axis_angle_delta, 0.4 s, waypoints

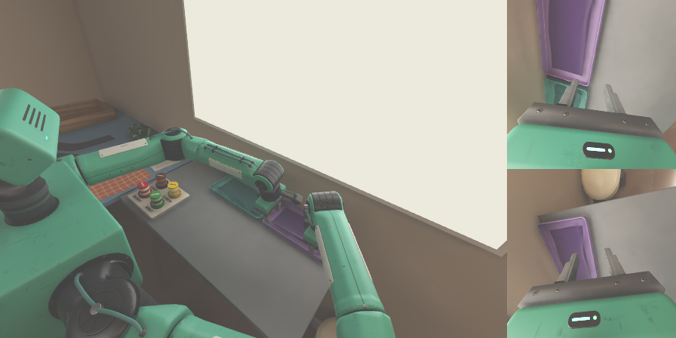R 579 -393 129, 27 2 -96, -96 -3 -27, 50. L 581 -217 129, 27 1 -96, -96 -2 -27, 50. Base. Camera 78 -515 725, 64 51 -57, 65 -76 5

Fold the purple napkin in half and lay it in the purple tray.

right position: -1.3 0.1 1.9; rotation: -0.02 1.00 0.00 5.5
left position: -1.3 -0.1 1.7; rotation: 0.04 1.00 0.06 5.5
base: 0.0 0.0 0.0
